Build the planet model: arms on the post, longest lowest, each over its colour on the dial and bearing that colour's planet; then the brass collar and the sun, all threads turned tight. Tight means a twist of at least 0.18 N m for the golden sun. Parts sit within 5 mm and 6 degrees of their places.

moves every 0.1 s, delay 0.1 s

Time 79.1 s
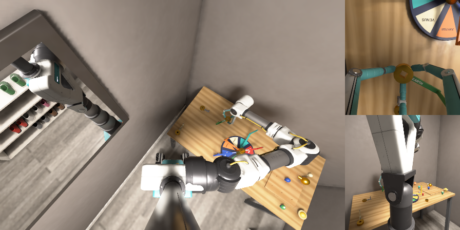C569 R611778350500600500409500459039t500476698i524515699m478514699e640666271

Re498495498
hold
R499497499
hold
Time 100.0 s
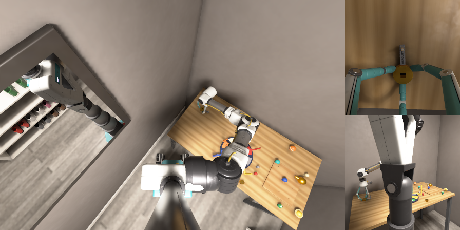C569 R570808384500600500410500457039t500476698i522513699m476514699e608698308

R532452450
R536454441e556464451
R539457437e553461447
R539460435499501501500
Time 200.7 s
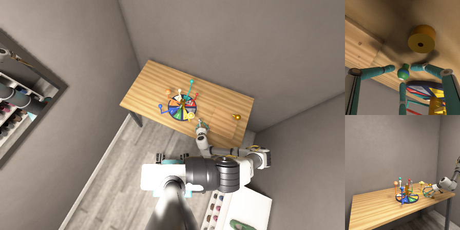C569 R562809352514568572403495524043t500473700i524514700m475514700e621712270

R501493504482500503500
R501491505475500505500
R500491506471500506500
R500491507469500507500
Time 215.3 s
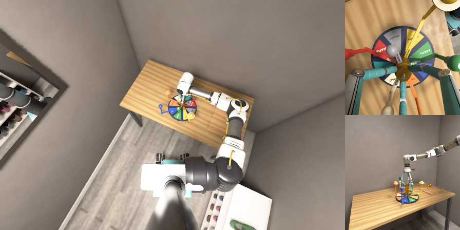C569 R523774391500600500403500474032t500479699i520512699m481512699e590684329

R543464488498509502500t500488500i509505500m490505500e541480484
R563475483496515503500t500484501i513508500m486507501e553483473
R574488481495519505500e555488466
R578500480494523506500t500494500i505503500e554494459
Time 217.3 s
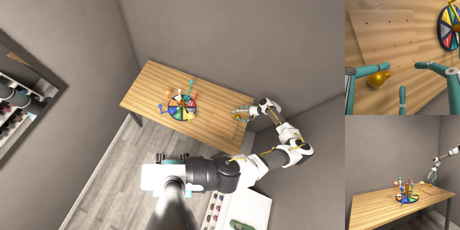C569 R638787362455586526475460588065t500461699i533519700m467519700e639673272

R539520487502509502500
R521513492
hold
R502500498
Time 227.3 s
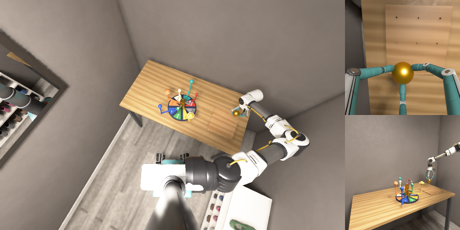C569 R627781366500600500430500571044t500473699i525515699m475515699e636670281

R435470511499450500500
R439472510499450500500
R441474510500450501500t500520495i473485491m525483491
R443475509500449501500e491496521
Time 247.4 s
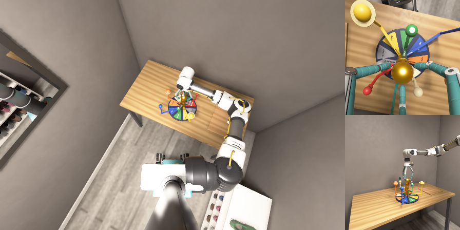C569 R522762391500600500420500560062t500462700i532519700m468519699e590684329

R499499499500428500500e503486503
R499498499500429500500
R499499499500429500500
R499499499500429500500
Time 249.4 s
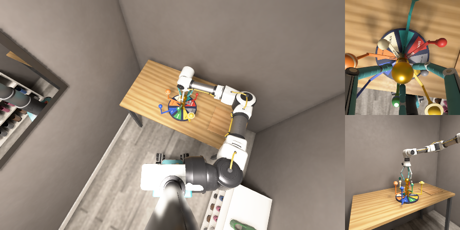C569 R522762391500600500570500429053t500467700i529516700m472517699e591671332

Rt500505500i495498500m504498500
Rt500502499i498499499m501499500
Rt500509497i488493496m511493497
Rt500517495i479487493m520488494
Rt500522494i473484491m526485491
R499499498500513500500
R499499498501535500500i474485491
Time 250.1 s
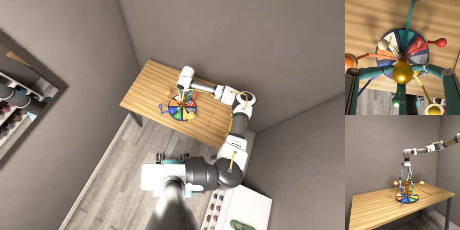C569 R522762391500600500570500429044t500472699i525514699m475514699e591671332

R499499498501555500500m525485491
R499499499500567500500i473486491e500508498
R499499499500571500500
R499499499500573500500
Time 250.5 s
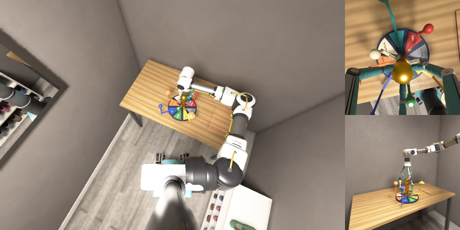C569 R522762391500600500527500404044t500472699i525513699m476515699e591673331

R499499498500573500500e500508498
R499499498500573500500
R499499499500573500500
R499499499500573500500
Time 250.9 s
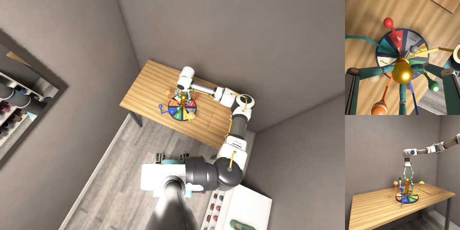C569 R522762391500600500447500415044t500472699i525514699m476515699e591676330

R499499499500573499500
R498499499500574499500e498509498
R498499499500574500500
R499499499500574500500
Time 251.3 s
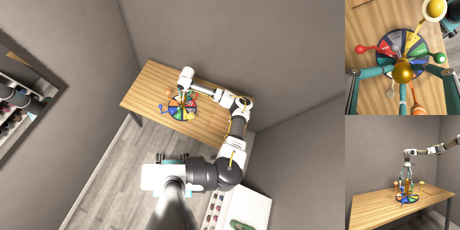C569 R522762391500600500400500492044t500472699i525514699m476515699e591680329

R499499499500573500500
R499499499500573500500
R499499499500573500500e498511497
R499499499500573500500
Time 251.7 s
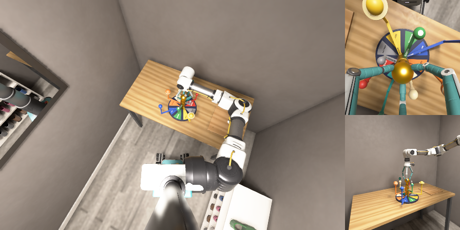C569 R522762391500600500421500561044t500472699i525514699m476515699e590684328

R499499499500573499500i473487491m524484491
R499499499500574499500
R499499499500574499500
R499499499500574500500e496514495
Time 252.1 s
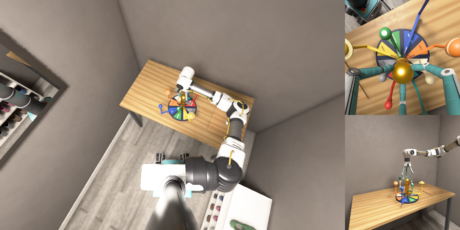C569 R522762391500600500502500600044t500472699i525514699m475514699e589690327

R499499499500573500500
R499499499500573500500
R499499499500573500500
R499499499500573499500e494516494
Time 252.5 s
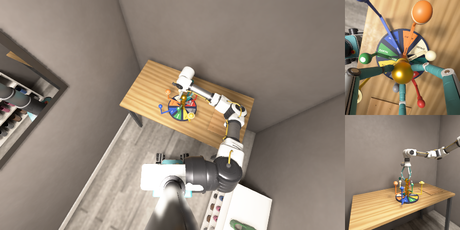C569 R522762391500600500568501573044t500472699i525514699m475514699e587693326

R499499499500573499500
R499499499500574499500
R499499499501561500500
R499499499501539500500
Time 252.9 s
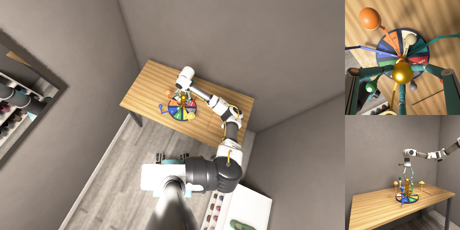C569 R522762391500600500599500488044t500472699i524514699m475514699e584701323

Rt500520495m526485491
hold
hold
hold
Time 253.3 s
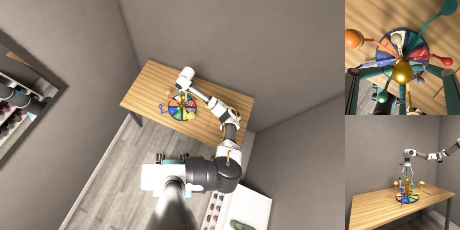C569 R522762391500600500594500465044t500472699i524514699m475515699e583702323

R500499499500499500500t500515496i480489494m520488494
R499499499500497500500t500505499i493496499m507496499
R499499499500493500500t500499500i501500500m499500500
R499499498500485500500t500499500i501501500m499501500e504494502
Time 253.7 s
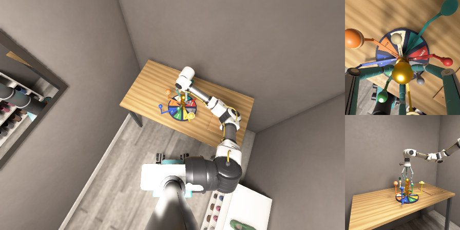C569 R522762391500600500594500467046t500471699i525515699m474515699e583702323

R499499498500467500500t500499500i501501500m499501500
R499499498500449500500t500498500i502501500m499501500
R499498499500437500500t500494500i505502500m496503500e509482506
R499499499500431500500t500493500i505502500m495503500
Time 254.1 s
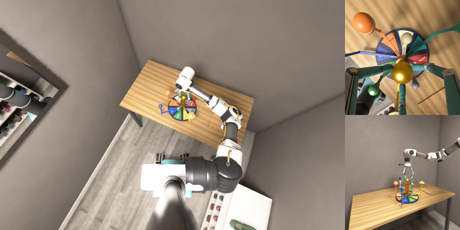C569 R522762391500600500600500506051t500468699i527517699m473516699e585699323

R499498499500429500500t500496500
R499499499500429500500
R499498499500429500500i501500500e507482506
R499499499500428500500
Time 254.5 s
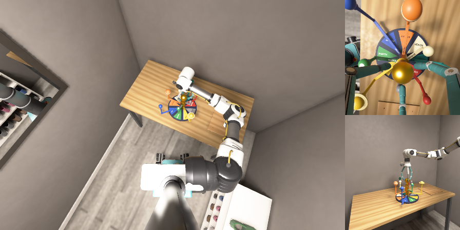C569 R522762391500600500557500582061t500463699i532518699m468519699e588693326

R499499499500428500500
R499499499500428500500
R499499498499428500500
R499498499500428500500e504485505
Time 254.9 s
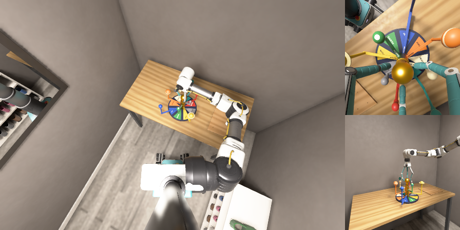C569 R522762391500600500479500598061t500463699i532518699m468519699e589688327

R499499499500429500500
R499498499500429500500
R499499499500429500500
R499498499500428500500e502487504
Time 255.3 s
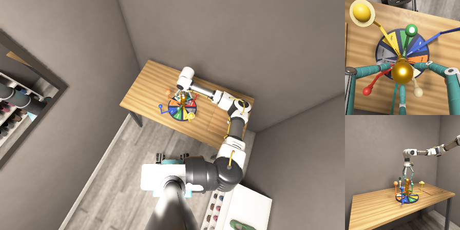C569 R522762391500600500420500560061t500463699i532518699m468519699e590684328

R499499499500428500500
R499499499500428500500
R499499498500428500500
R499498499500428500500e502487503
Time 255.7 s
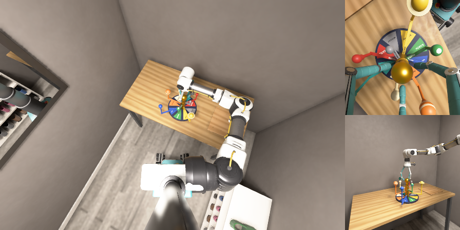C569 R522762391500600500404500473061t500463699i532518699m468519699e591680330

R499498499500428500500
R499499499500429500500
R499499499500429500500
R499499499500428500500
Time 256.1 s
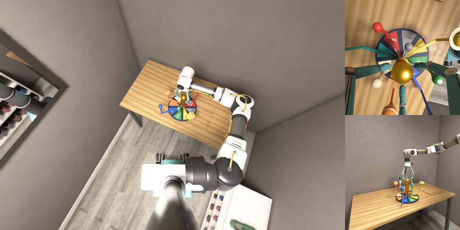C569 R522762391500600500454500411061t500463699i532518699m468519699e591676331

R499499499500428500500e500489503
R499498499501428500500
R499498499501428500500
R499499498500432500500
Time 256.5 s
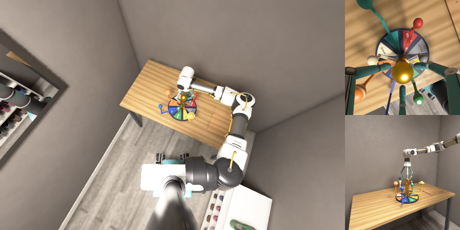C569 R522762391500600500524500403061t500463699i532518699m468519699e591673331

R499499498500451500500
R499499499500473500500
hold
Rt500502500i498499500m502499500
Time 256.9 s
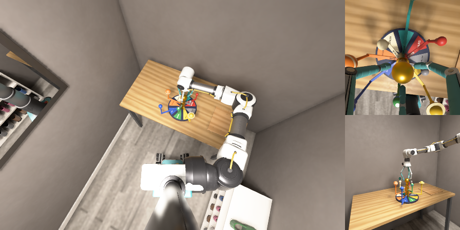C569 R522762391500600500569500428061t500463699i532518699m468519699e591672332

Rt500504500i496498500m504498500
Rt500504500
Rt500504500i496498500m504498500
Rt500504500i496498500m504497500
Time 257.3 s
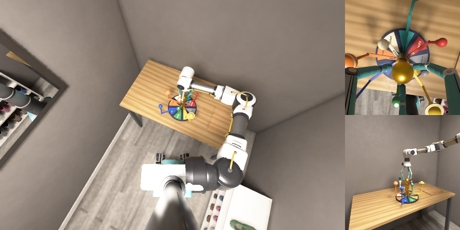C569 R522762391500600500570500429052t500468699i528516699m472516699e591671332

Rt500504500i496497500m504497500
Rt500504500i500499500m504497500
Ri495497499m505497499
Rt500511497i484491495m515492495
Rt500518495i474486492m524486492
R499499499500504500500t500520494i473485491m526485491
R499499499500523500500
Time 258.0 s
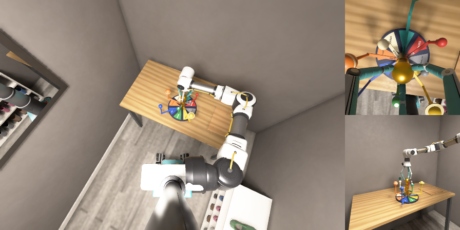C569 R522762391500600500570500428044t500472699i525515699m476515699e591672332

R499499498500545500500e500504499
R499499498500562500500m525484491
R499499498500570500500
R499499498500572500500
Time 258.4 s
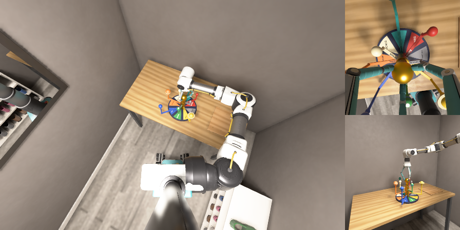C569 R522762391500600500537500407044t500472698i525515699m476515699e591673331

R499499499500573500500e500508498
R499499498500573499500
R499499499500574499500
R499499499500574500500
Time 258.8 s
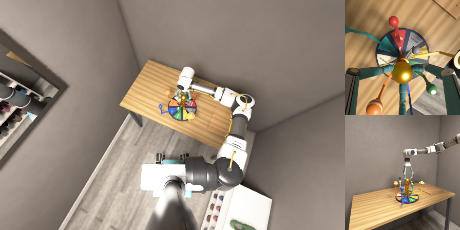C569 R522762391500600500457500410044t500472698i524514699m475514699e591676331

R499499498500573500500e500510497
R499499498500573500500
R498499499500573500500
R499499499500574500500
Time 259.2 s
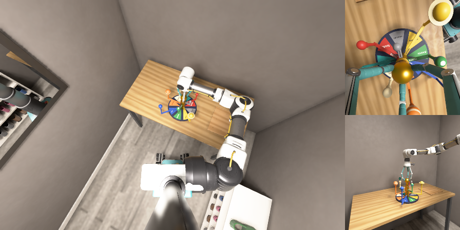C569 R522762391500600500402500482044t500472698i524515699m475514699e591680329

R499499498500574500500e498510498
R499499498500573500500
R498499499500573500500
R498499499500573500500
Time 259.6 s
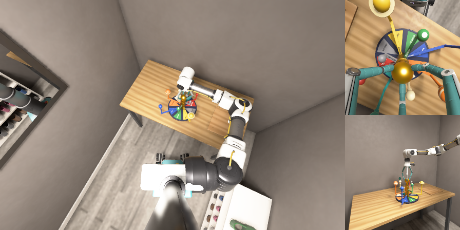C569 R522762391500600500421500561044t500472698i524515699m475514699e591684328

R498499499500574499500
R499499499500574500500e496513497
R499499499500573500500
R499499498500573500500
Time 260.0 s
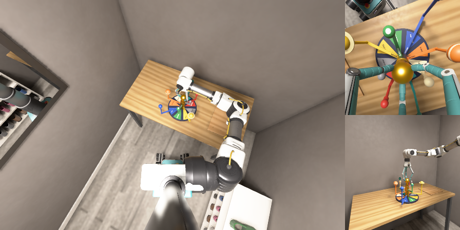C569 R522762391500600500492500600044t500472698i524515699m475514699e589688327

R499499499500573500500
R498499499500573500500e495515495
R498499499500573500500i475484491m526485491
R499499499500574500500
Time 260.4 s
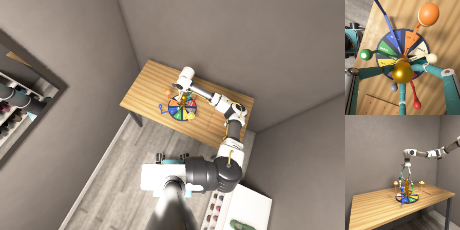C569 R522762391500600500560500580044t500472698i524515699m475514699e588693326

R499499499500574500500
R498499499500574499500e492516494
R499499499500569499500
R499499499500550499500
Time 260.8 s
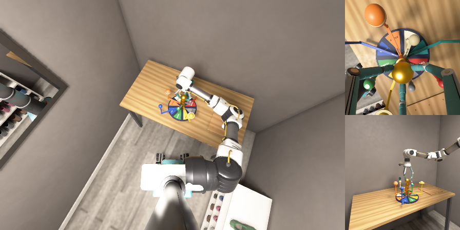C569 R522762391500600500600500508044t500472698i525514699m476515699e585698324

R499499499500528500500
hold
hold
hold
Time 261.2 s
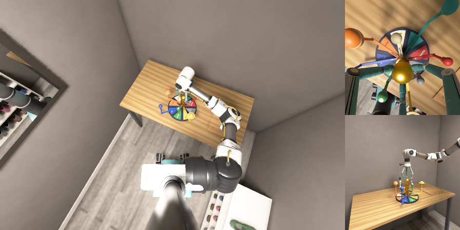C569 R522762391500600500594500465044t500472698i525514699m476515699e583701323

hold
R499499499500499500500t500509498i487492497m513492497
R499499499500497500500t500499500i500500501m500500501
R499499499500492500500i501500500m499500500
R499499499500485500500t500499500i501500500m499501500
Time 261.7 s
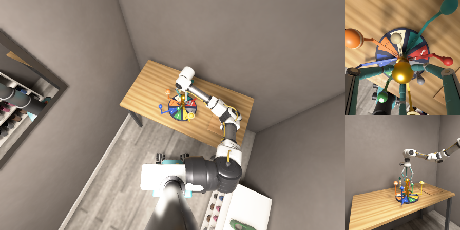C569 R522762391500600500594500466046t500471699i526515700m475515700e584701323

R499499499500467500500t500498500i501500499m499501499
R499499499500449500500t500498500i502501500m498502500e509486504
R499499498500437500500t500494501i506503500m495503500
R499499499500431500500i505503500
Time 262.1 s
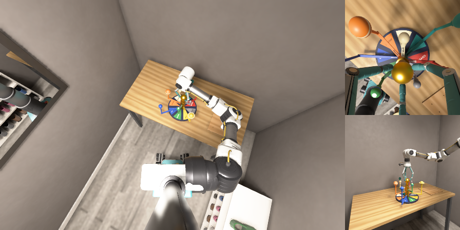C569 R522762391500600500600500506052t500468699i528516699m472517699e586697324

R500499498500429500500e510482505
R499499499500428501500
R499499499500428500500t500499500m499500500
R499498499500428500500
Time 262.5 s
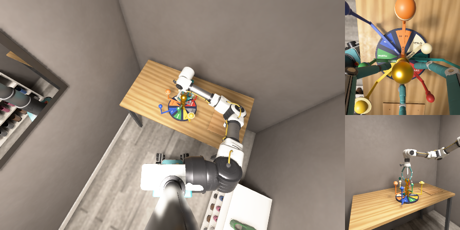C569 R523762391500600500572500569061t500463700i532519699m469519699e588693326

R499498499500429500500e506483505
R499498499500429500500
R499499499500428500500
R499499499500428500500
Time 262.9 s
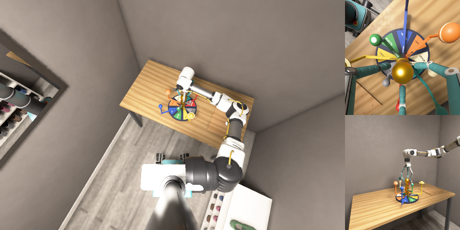C569 R522762391500600500499500600062t500463700i532519699m468518699e590688327

R499499499499428500500
R499499499500428500500e503486504
R499499499500428500500
R499498499500428500500
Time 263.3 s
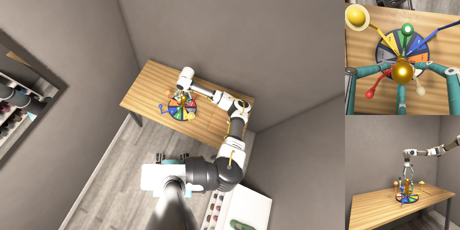C569 R522762391500600500420500560062t500463700i532519699m468518699e591683329

R500499498500428500500
R499498499500428500500
R499499499500428500500e502487503
R499498499500429500500
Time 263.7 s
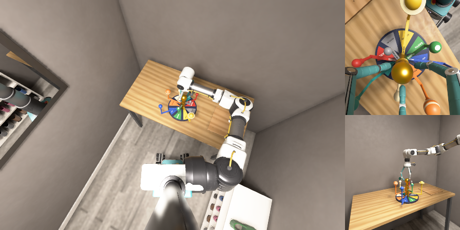C569 R522762391500600500402500482062t500463700i532519699m468518699e591679330

R499499499500429500500
R499499499500428500500
R499499499500428500500
R499499499500428500500e500490503
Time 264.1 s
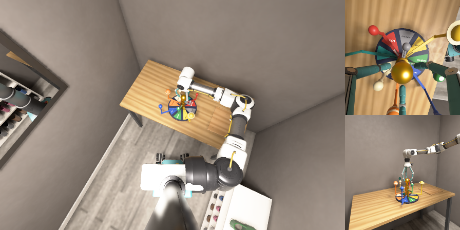C569 R522762391500600500438500422062t500463700i532519699m468518699e591676330

R499499498500428500500
R499498499501428500500
R499499498500428500500
R499498499500432500500e500491502
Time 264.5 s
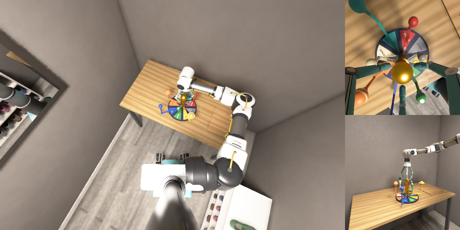C569 R523762390500600500515500401062t500463700i532519699m468518699e591673331

R499499499500451500500
R499499499500473500500
R499499499
Rt500503500i498499500m502499500
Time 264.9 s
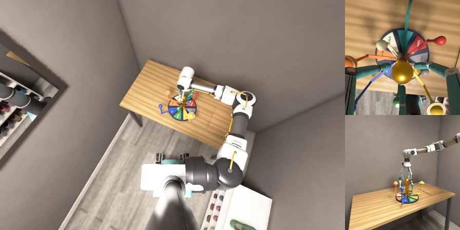C569 R523762390500600500570500428062t500463700i532519699m468518699e591671332

Rt500505500i496498500m504498500
Rt500505500
Rt500505500i496497500m504497500
Rt500505500i496497500m504497500
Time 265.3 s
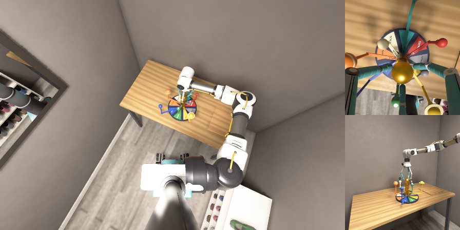C569 R522762391500600500571500429053t500468700i529517699m472517699e591671332

Rt500505500i496497500m504497500
Rt500500499i496498500m504498500
Rt500508498i491495498m509495498
Rt500516495i481489494m519489494
Rt500523493i473485490m527485490
R499499498500503500500t500522494
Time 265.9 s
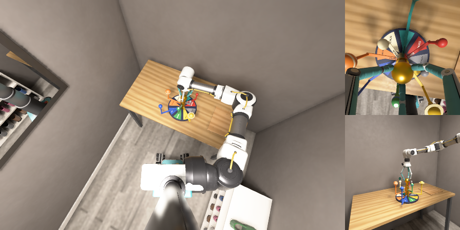C569 R522762391500600500571500429045t500471699i525514699m475514699e591671332

R499499498501522500500
R499499498501543500500t500520495
R499499498500559500500m525484491
R499499498500565500500e500507498
